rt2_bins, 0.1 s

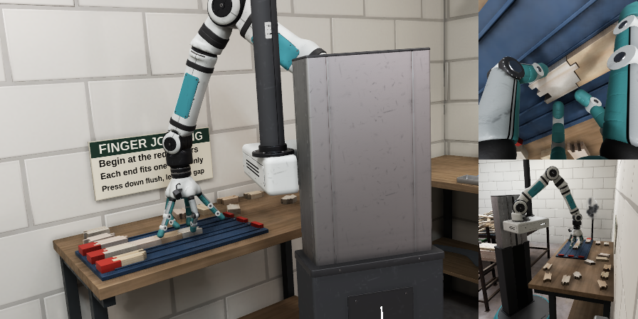R 340 370 45, -1 -2 -100, 91 41 -2, 51, tips 0 -35 147, 101 -33 139, 19 27 146, -19 27 147, -103 -33 138. Base. Camera -995 413 439, 98 -16 -15, -17 -98 -7

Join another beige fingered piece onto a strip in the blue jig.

0 131 123 132 128 128 119 158 128 128 128 130 128 126 128 128 128 128 128 128 127 128 126 128 128 128
